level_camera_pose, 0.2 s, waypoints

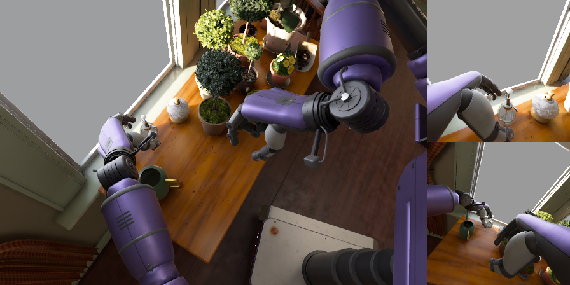R 138 735 337, -14 98 -14, -72 0 69, 25, tips 26 46 217, 37 121 220, 1 74 127, -20 70 116, -39 68 105. L -225 983 497, 35 82 46, 79 0 -61, 114, tips 26 -12 217, 41 -152 219, 11 -152 219, -17 -70 116, -37 -69 104. Camera 1062, 5 90 43, 100 -5 0
R535684334486598486428500569025t500500500i500500500m500500500r500500500l500500500 L444746374535582546579500439114t500500500i500500500m500500500r500500500l500500500

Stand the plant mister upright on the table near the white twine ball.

R535684334487598486427500569024i499497499m500501502l502500500 L439733368535582545579500439115r500500499
